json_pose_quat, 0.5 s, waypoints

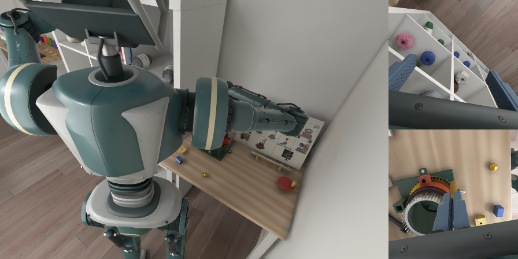R 362 -314 204, -15 -9 -98, -87 48 9, 4. L 510 203 457, 0 0 -100, 0 100 0, 110. Base. Camera -343 -182 801, 76 0 -65, 6 -100 6
{"right": {"position": [0.362, -0.314, 0.204], "rotation": [0.087, 0.511, -0.855, 0.000], "gripper": 0.004}, "left": {"position": [0.510, 0.203, 0.457], "rotation": [0.000, 0.000, -1.000, 0.000], "gripper": 0.110}, "base": [0.000, 0.000, 0.000]}

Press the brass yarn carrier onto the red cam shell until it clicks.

{"right": {"position": [0.397, -0.364, 0.208], "rotation": [0.000, 0.495, -0.869, -0.001], "gripper": 0.000}, "left": {"position": [0.510, 0.204, 0.456]}}
